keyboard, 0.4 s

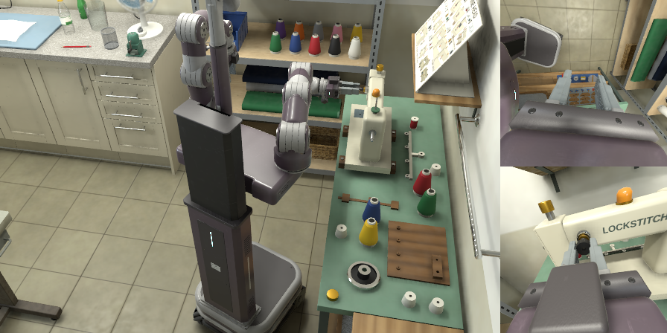R 396 1187 1775, 98 0 -21, -21 5 -98, 24. L -129 1091 1763, 5 99 13, 36 -14 92, 44. Base. Camera 1418, -3 67 74, 100 4 0

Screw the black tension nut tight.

R> i44 l10 x24
